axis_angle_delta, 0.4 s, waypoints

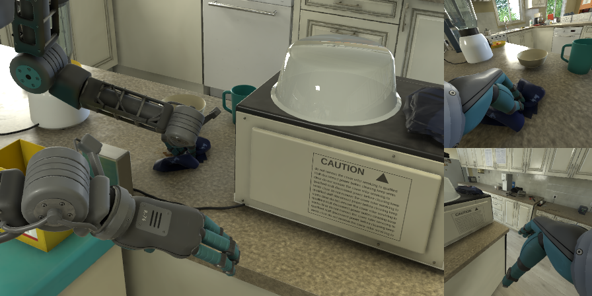R 559 -49 1181, -6 49 -87, 95 30 11, 96, tips 15 -12 123, 21 106 124, 4 106 125, -13 107 122. L 189 520 934, 8 44 -89, 94 -34 -8, 0, tips 14 -39 125, 22 -50 126, 3 -49 126, -12 -46 121. Camera 903 -564 1699, -43 75 -50, 87 50 0

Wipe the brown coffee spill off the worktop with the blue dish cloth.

right position: 0.0 -0.1 0.0
left position: 0.8 1.3 -0.3; rotation: -0.09 -0.29 -0.95 0.7; gripper: 0.0; thumb: 0.7 -4.3 -2.6; index: -0.5 2.8 -1.5; middle: 0.2 1.6 -0.9; ring: 0.0 -0.1 0.1
